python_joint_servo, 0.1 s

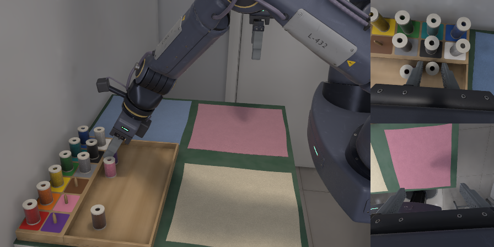R joints -18 2 -7 126 -23 58 25, 315 -203 221, 0 0 -100, 0 -100 0, 110. L joints -14 62 0 83 -73 25 74, 635 57 45, 50 0 -87, 0 -100 0, 36. Torso joints 541. Base. Camera 365 810 570, 11 -86 -50, -99 -13 1
right.servo_j([-0.318, 0.042, -0.119, 2.201, -0.403, 1.010, 0.435])
right.gripper.move(0.110)
left.servo_j([-0.252, 1.084, -0.004, 1.453, -1.275, 0.439, 1.300])
left.gripper.move(0.036)
torso.move(0.541)
base.move(0.000, 0.000, 0.000)

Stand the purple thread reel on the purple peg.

left.servo_j([-0.254, 1.091, -0.013, 1.454, -1.283, 0.432, 1.311])
